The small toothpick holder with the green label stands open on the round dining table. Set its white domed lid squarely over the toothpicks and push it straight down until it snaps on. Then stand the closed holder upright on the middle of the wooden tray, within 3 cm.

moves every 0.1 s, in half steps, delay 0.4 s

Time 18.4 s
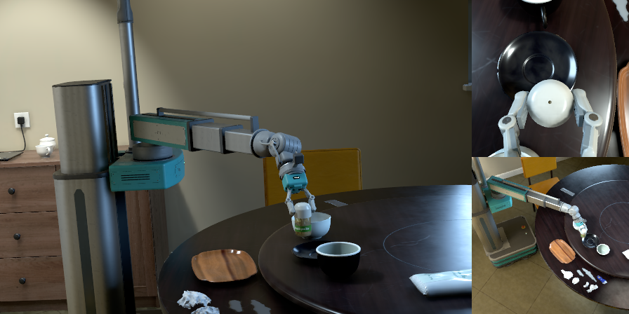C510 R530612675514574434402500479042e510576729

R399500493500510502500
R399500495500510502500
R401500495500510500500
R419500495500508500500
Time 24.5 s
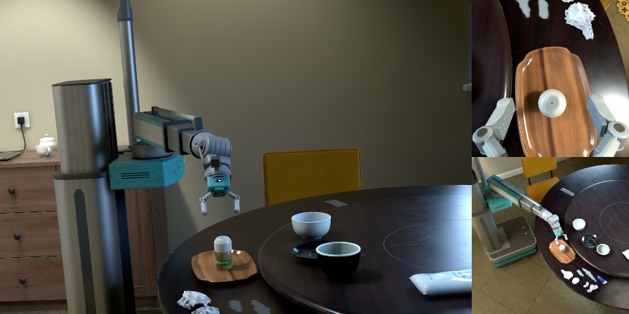C510 R484611673504574433400500494070e473575729

done
